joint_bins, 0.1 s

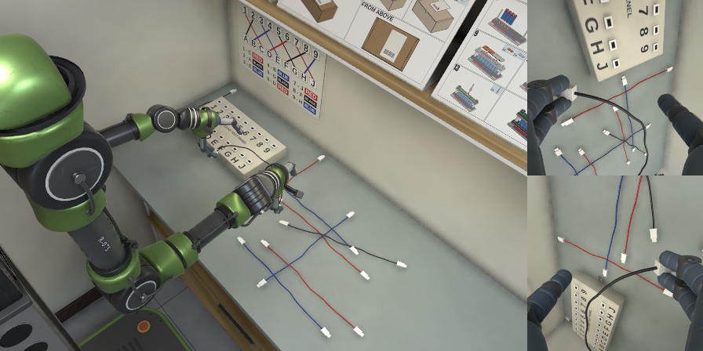R joints -5 -3 91 35 -22 142, 606 -135 174, 48 16 -87, -82 -27 -50, 89, tips 0 -54 145, 12 52 146, -12 52 146. L joints -7 -4 92 30 -21 148, 597 125 175, 48 -16 -86, 82 -26 50, 90, tips 0 54 146, 12 -54 147, -12 -53 147. Torso joints 817. Base. Camera 10 -735 1218, 43 49 -76, 76 -65 0

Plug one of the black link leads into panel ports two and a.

128 127 129 128 128 128 138 128 131 128 128 126 128 128 126 128 128 128 128 128 128 128 141 128 125 128 128 131 128 128 131 128 128 128 128 128
